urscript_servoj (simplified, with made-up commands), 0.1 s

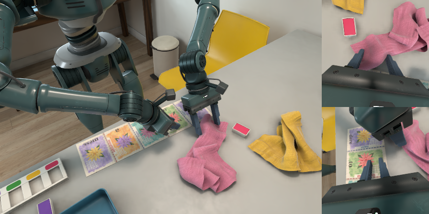R joints 71 29 -99 82 -77 36 -43, 499 -4 17, 8 65 -76, 99 -13 0, 20. L joints 78 20 -104 79 -125 55 64, 587 62 23, 47 -9 -88, -19 -98 0, 64. Torso joints 443. Base. Camera 824 -323 554, -54 45 -71, 67 74 -4
right: servoj([1.2342, 0.5107, -1.7229, 1.4391, -1.3383, 0.6271, -0.7567])
right: rq_move(208)
left: servoj([1.3645, 0.3558, -1.8178, 1.3848, -2.1797, 0.9561, 1.1104])
left: rq_move(107)
set_torso([0.443])
set_base([0.000, 0.000, 0.0000])

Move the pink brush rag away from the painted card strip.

right: servoj([1.2258, 0.5023, -1.7281, 1.4264, -1.3360, 0.6354, -0.7643])
left: servoj([1.3616, 0.3545, -1.8182, 1.3790, -2.1782, 0.9528, 1.1062])
